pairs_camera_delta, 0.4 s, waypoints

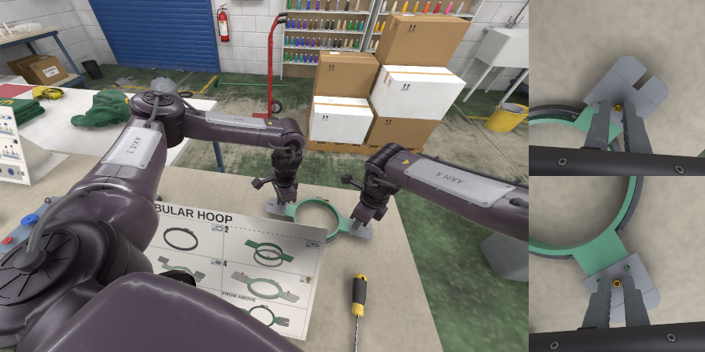R 299 153 659, 0 69 72, 67 -53 51, 13. L 59 98 712, 0 69 72, -30 -69 66, 13. Base. Head 34 46. Camera 624, 0 -69 -72

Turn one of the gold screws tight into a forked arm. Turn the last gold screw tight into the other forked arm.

R: position x=+0 y=+2 z=+2 rotation rx=+0.0 ry=-0.1 rz=-0.2 | L: position x=+1 y=+2 z=+3 rotation rx=+0.0 ry=+0.1 rz=+0.1 | base forward=+0 left=+0 turn_left=+0.0
